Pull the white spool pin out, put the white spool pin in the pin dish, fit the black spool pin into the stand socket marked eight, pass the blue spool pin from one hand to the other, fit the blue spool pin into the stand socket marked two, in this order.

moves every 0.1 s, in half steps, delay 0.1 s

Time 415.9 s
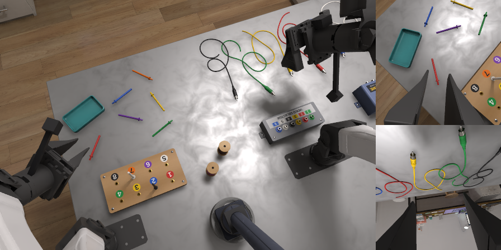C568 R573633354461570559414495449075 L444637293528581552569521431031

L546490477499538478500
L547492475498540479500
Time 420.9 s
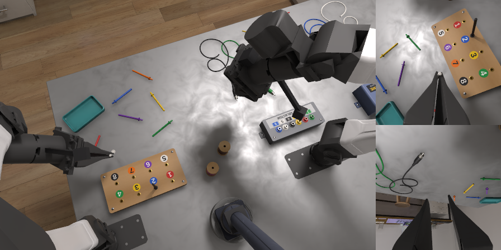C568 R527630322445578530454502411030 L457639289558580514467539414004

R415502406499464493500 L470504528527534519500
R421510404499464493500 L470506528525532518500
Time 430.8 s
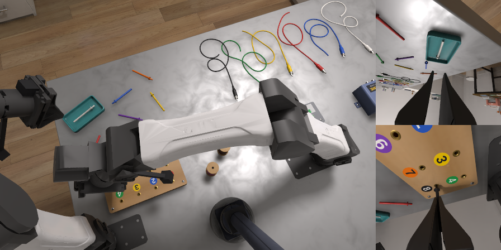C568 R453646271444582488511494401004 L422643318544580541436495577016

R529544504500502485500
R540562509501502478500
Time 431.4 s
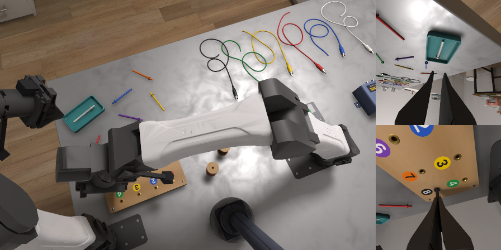C568 R453648270444582488511493401004 L422643318544580541436495577016

R570608515506502459500
R575612514
R578616516506500454500
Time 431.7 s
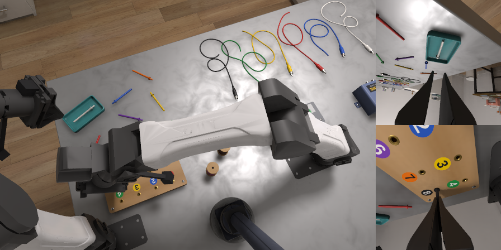C568 R453648270444582488511493401004 L422643318544580541436495577016

R580622517
R580622517506502452500
R576616517507502455500
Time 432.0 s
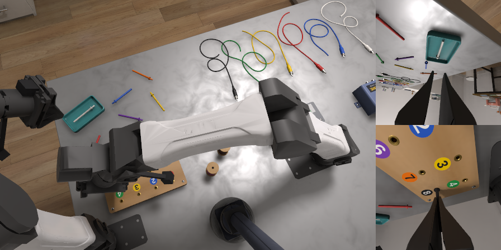C568 R453648271444582488511493401004 L422643318544580541436495577016

R555586514504502467500
R531554510502502481500
R518534508501500487500
R508518506501500494500
R505506504499500497500
R503502503
R515526505501500489500
R526548505501500483500
R528552506502500481500
R527552508
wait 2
R523546506502500486500 L498488504
R519540507501500487520 L500490504
R517538506
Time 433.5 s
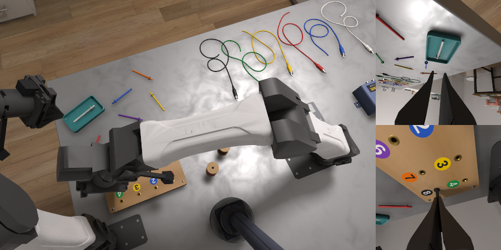C568 R453648271444582488511493401004 L422643318544580541436495577016

R517536506 L504490506504500500515
R515530505500500491500 L527500519502500501500
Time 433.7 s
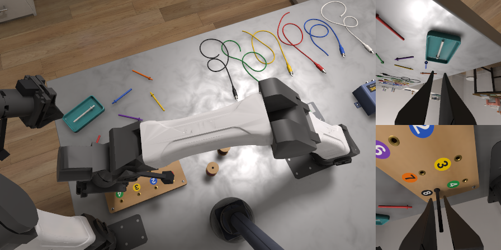C568 R453649271445583488511493401024 L422643318544580541436495577016

R509512504 L556510532
R516484503500500500500 L581524544499500502500
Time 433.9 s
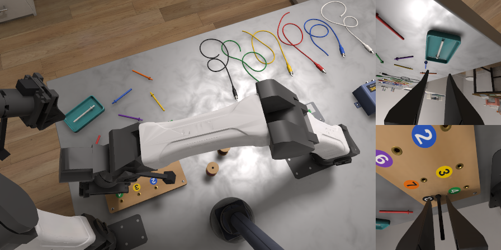C568 R454651271446584488511493401024 L424643320544580542436495577031

R528452502500500504500 L590532548
R541434501499500506500 L590528552500498500500
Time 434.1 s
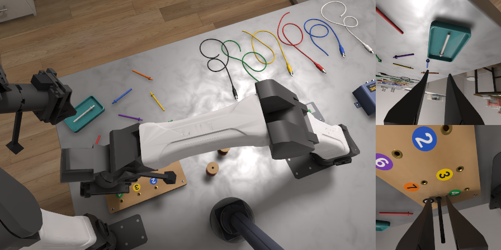C568 R455650271447584488511493401024 L432646325544580541436495577031

R547428504498500510500 L586522553
R561442506 L571516546500498500500
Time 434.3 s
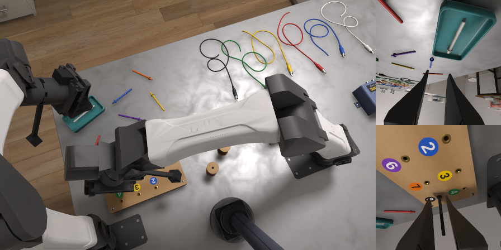C568 R459645271446583488511493401024 L441647330544579543436494577031

R573464509499500506500 L554512536499498502500
R567482508 L529508522
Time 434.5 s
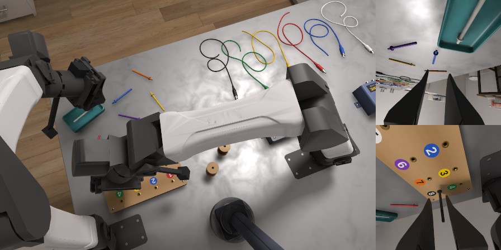C568 R465641272444582488512493401024 L447648334544579543436494576031

R548490506
R525492503 L502500510502500501500
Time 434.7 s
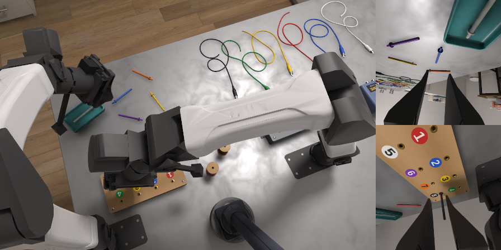C568 R471640273444582488512493401024 L450649335543579542435495576031

hold
hold
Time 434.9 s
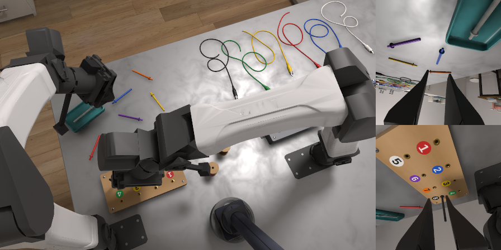C568 R473641273445582488511493401024 L450649335544579543435494576031

R502490501
hold
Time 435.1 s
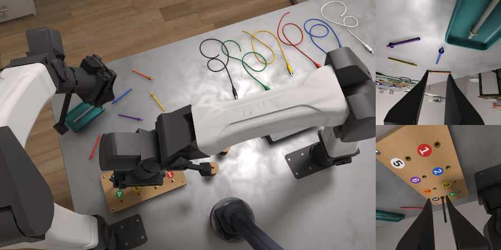C568 R473641273445582488511493401024 L450649335544579543436494576031

L500502509502500501491
L510524511500500500500
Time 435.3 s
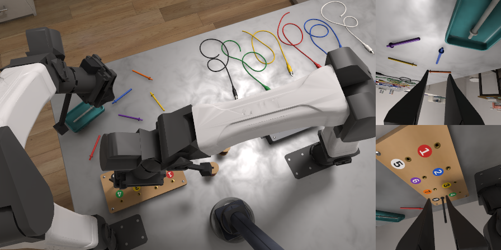C568 R474641273445582488511493401024 L450649336544579543436494576031

L519546515
L525564513
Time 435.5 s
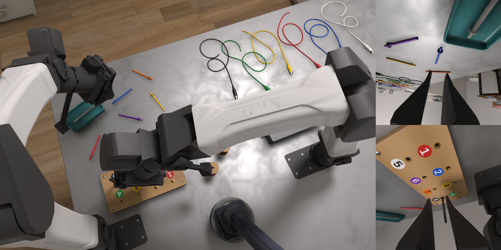C568 R474641273445583488511493401024 L451652338544579544436493576022

L521566507496498500500
L513554501496498500500
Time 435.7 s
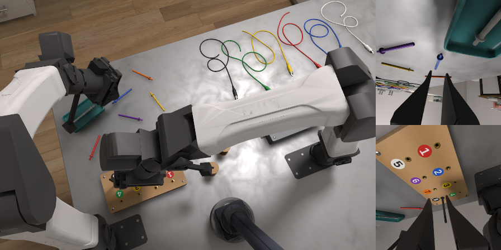C568 R474641273445583488511493401024 L453657339544579543436494576022

L505540498
L502526496
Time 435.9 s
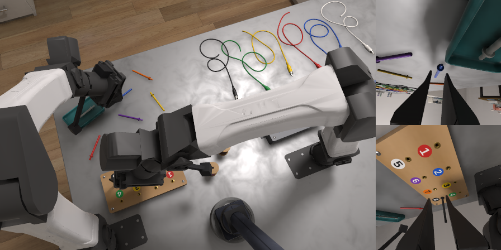C568 R474641273445583488511493401024 L454660339544579543435494576022

hold
hold
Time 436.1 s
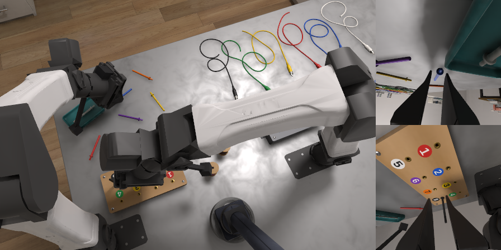C568 R474641273445583488511493401024 L454661339544579543435494576022

L502514496497500501478
L502512496
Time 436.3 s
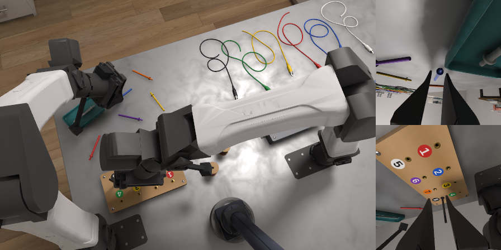C568 R474641273445583488511493401024 L454660339544579544436494576008

L502514495
L502514495
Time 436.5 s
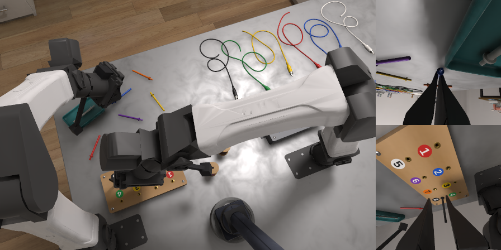C568 R474641273445583488511493401024 L454661339544579544436494576004

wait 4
R502482525491508505506 L502512495
R505478551480514504500
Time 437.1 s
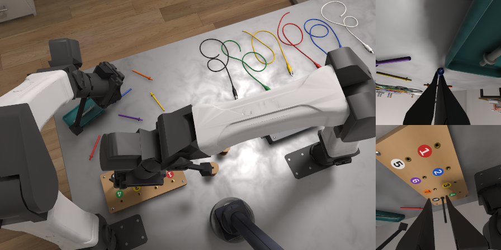C568 R474641273445582488511493401027 L454660339544579544436494576004

R507472571472520505500
R506470582469522506500
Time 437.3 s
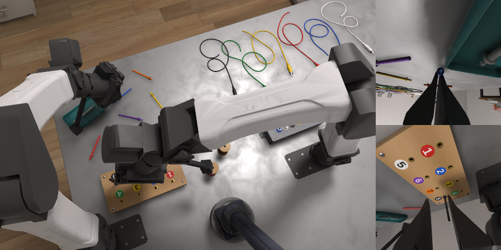C568 R474639278444581485506486401030 L454660339544579544436494576004

R507468587466522507500
R507468587466522507500
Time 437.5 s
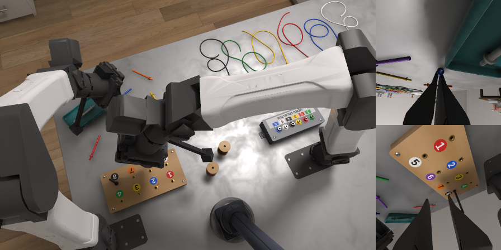C568 R475637287441579482500477403030 L454660339544579544436494576004

R506462584466522507500
R506458582466524507500
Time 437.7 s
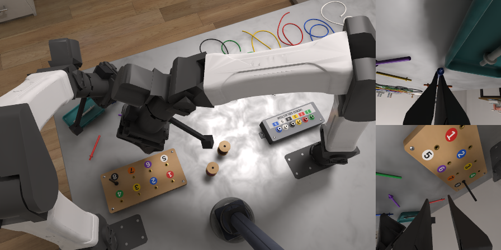C568 R475635295439576478493467406030 L454661339544579544436494576004

R506464582464524506500
R507470585465524504500 L504506495498500499500
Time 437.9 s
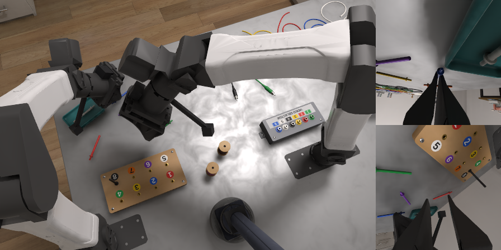C568 R476634302437573474486457411030 L454661339544579544436494576004

R506470588465524504500 L508474502502500496500
R506474588465524504500 L513440510507500494500
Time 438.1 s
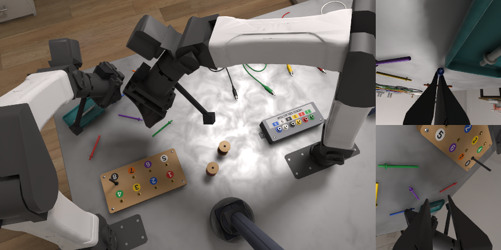C568 R477631310433569472481447417030 L454660339544578544436494576004

R507480587464522501500 L526412530516496485500
R507484585462522500500 L537400548526492477500
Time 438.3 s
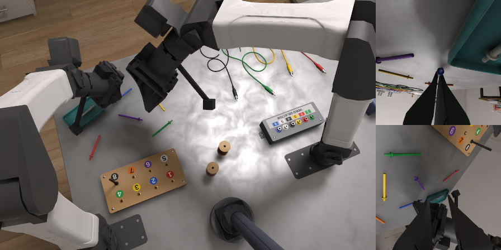C568 R477628319429564470477439424030 L455656339545577544435495576004

R506480584462522500500 L546406549529490471500
R507476585462524500500 L550418545527490470500
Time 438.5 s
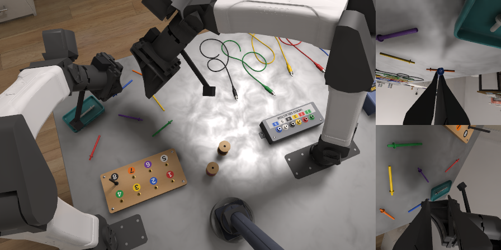C568 R478626327427560468472431434030 L458649343549570551432495573004

R508474583463524503500 L551422543525490470500
R511476586463524503500 L552422541526490468500
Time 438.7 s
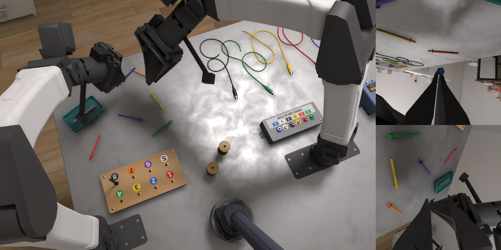C568 R479624334424556467468424444030 L462642348553561559429495570004

R511478586463522503500 L550426536523490469500
R509478590463522503500 L545432532522490471500
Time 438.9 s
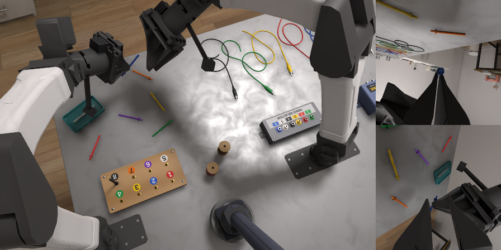C568 R480622342421552467465418455030 L466635352556551565425497567004

R507478585463522503500 L535444525519492478500
R507480576464520501500 L523458517514494484500
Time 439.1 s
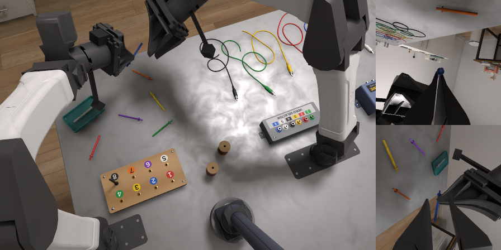C568 R481619350418547468464413466030 L470629356557542570423499563004

R506482560471516502500 L514472508
R504488544478512501500
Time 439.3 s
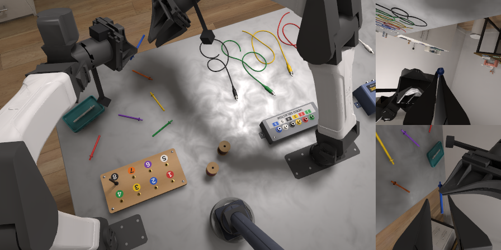C568 R481617357415543469463410477030 L471627357558537573422501562004

R504494526
R502500514491502500500
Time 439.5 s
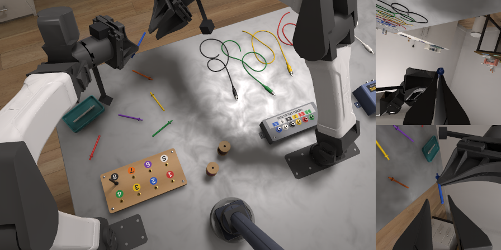C568 R482616360414541470462409483030 L472626357558537573421501562004

hold
hold
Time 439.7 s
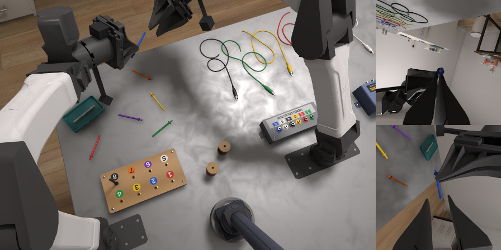C568 R482616361414541469463409484030 L472626357558537573422501562004

R484510497499500497492
R469518490504500495500
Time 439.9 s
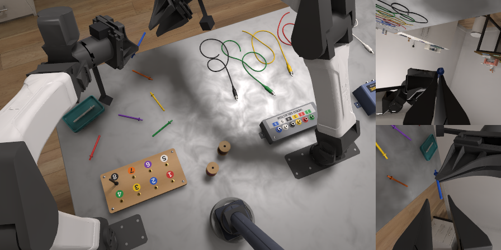C568 R482616360414541469463409484030 L472626357558537573422501562004

R460524491507502494500
R455524488507502494500
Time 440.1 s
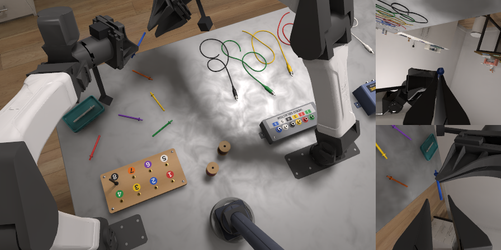C568 R479617360415543470461410482030 L472626357558537573422501562004

R459520488504502495500
R465516490504502495500
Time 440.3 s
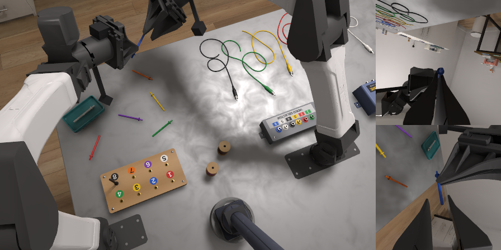C568 R476619358415544471460411481022 L472626357558537573422501562004

R477512496
R486508502
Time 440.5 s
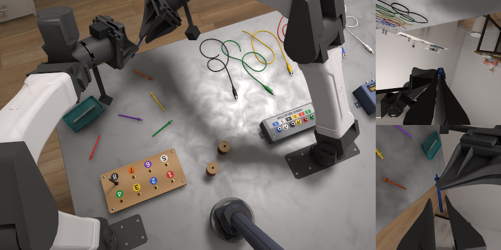C568 R473620357416546472458411480022 L472626357558537573422501562004

hold
R491506505500500500478
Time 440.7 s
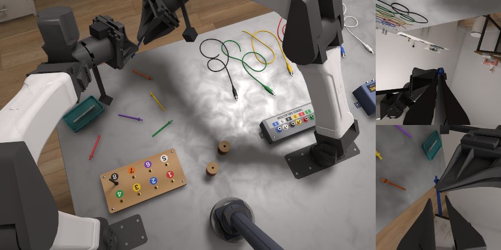C568 R473620357416546472459411479022 L472626357558537573422501562004

hold
hold
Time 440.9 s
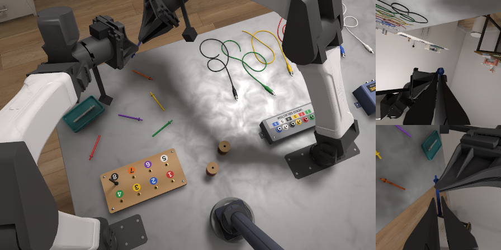C568 R473620357416546472459411480004 L471626357558537573421501562004

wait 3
L503490497503500499516
R495508502 L503492497
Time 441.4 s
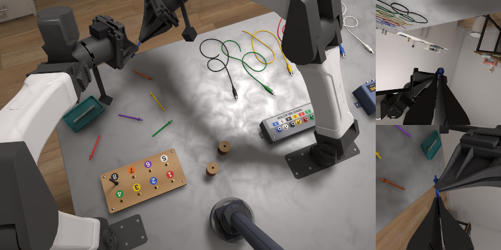C568 R473620357416546472459411479004 L471626357558537573421501562004

hold
L501492494
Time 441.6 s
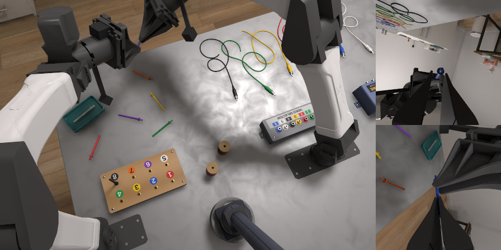C568 R473620357416546472459411479004 L471626357558537573421501562020

L486488478500500500500
R498506499501500498500 L467482461
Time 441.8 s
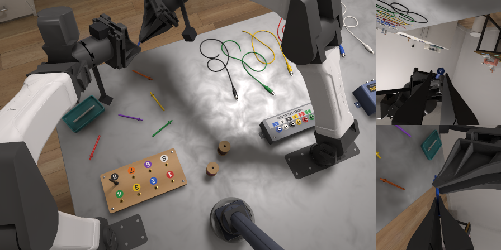C568 R473620357416546472459411479004 L471626357557537573421501562020

R510498487505496498500 L442478454500496500500
R525492470514490498500 L422480458500490500500
